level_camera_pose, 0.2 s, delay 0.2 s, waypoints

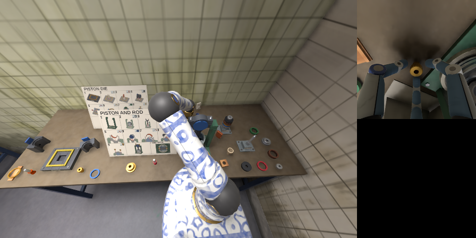R 55 728 486, 0 100 0, 8 0 -100, 43, tips 0 -29 146, 26 15 147, -25 15 146. Base. Camera 752, 0 77 63, 100 0 0
R514682372500600500508500400043t500500500i500500500m500500500 B500500500

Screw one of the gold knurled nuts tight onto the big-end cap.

R514682372500600500508500400041t500501500i498499500m502499500
